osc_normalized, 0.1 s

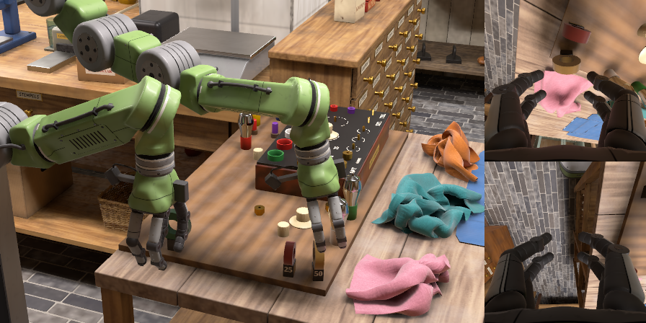R 503 -181 152, 0 0 -100, 0 100 0, 40, tips 18 -28 146, 18 28 146, -18 28 146, -18 -28 146. L 723 45 115, 19 9 -98, -39 92 0, 66, tips 18 41 146, 18 -41 147, -18 -41 147, -18 41 147. Base. Camera 1036 -1121 821, -34 84 -43, 93 38 0

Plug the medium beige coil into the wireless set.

[0.000, 0.000, 0.000, 0.000, 0.000, 0.000, 0.36, 0.000, 0.000, 0.000, 0.000, 0.000, 0.000, 0.000, 0.000, 0.000, 0.000, 0.000, 0.000, 0.000, 0.002, -0.013, 0.000, 0.000, 0.000, -0.05, 0.000, 0.000, 0.000, 0.000, 0.000, 0.000, 0.000, 0.000, 0.000, 0.000, 0.000, 0.000, 0.000, 0.000, 0.000]
